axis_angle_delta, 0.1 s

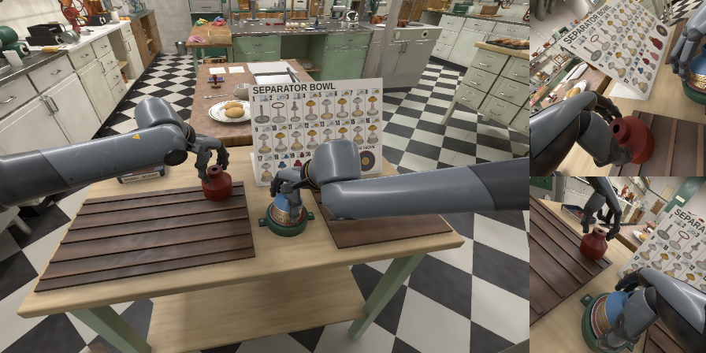R 545 -22 66, -4 10 -99, 91 42 1, 84, tips 19 -3 124, 28 95 125, 6 100 125, -17 92 122. L 631 174 94, 1 -1 -100, -90 43 -1, 52, tips 17 -12 124, 27 -81 125, 6 -81 125, -13 -40 67. Base. Head 3 40. Camera 136 5 494, 77 4 -64, 6 -100 0

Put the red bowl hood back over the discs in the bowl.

right position: 0.0 0.0 2.2; rotation: 0.01 0.01 1.00 1.2; gripper: 8.4; thumb: 0.0 0.1 -0.1; index: 0.0 0.1 0.0; middle: 0.0 0.0 0.0; ring: 0.0 0.0 0.0
left position: 0.0 0.0 0.0; gripper: 4.5; thumb: 0.0 -0.4 0.0; index: 0.0 0.5 0.0; middle: 0.0 0.5 0.0; ring: 0.0 0.0 -0.1
base: 0.0 0.0 0.0
head: -0.1 0.0
